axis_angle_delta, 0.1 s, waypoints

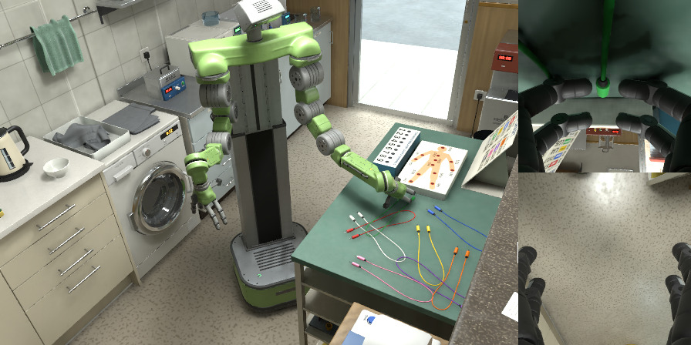R 397 -343 941, -2 3 -100, 87 48 0, 126, tips 18 -74 147, 18 74 147, -18 74 147, -18 -74 147. L 421 498 814, -36 62 -70, -86 -51 -1, 22, tips 18 19 130, 18 -19 130, -18 -19 131, -18 19 131. Base. Camera 1818 -434 2111, -80 18 -57, 27 96 -9

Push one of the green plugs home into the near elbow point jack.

right position: 0.1 0.1 0.0; rotation: -0.13 0.10 0.99 0.8; thumb: 0.0 0.0 0.0; index: 0.0 0.0 0.0; middle: 0.0 0.0 0.0; ring: 0.0 0.0 0.0
left position: 0.0 0.0 -0.3; rotation: -0.18 0.98 -0.04 0.2; gripper: 2.3; thumb: 0.0 0.0 0.1; index: 0.0 -0.1 0.1; middle: 0.0 0.0 0.0; ring: 0.0 0.0 0.0
base: 0.0 0.0 0.0
